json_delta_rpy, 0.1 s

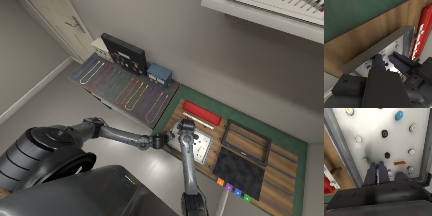R 396 -11 51, 0 -1 -100, -100 -9 0, 11. L 334 26 52, 51 -25 -82, 74 -36 57, 0. Base. Camera 206 32 869, 30 21 -93, 58 -82 0

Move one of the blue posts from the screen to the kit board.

{"right": {"position": {"x": 0.3, "y": -0.1, "z": 0.2}, "grip": 0.00}, "left": {"position": {"x": 0.1, "y": -0.1, "z": -1.0}}}
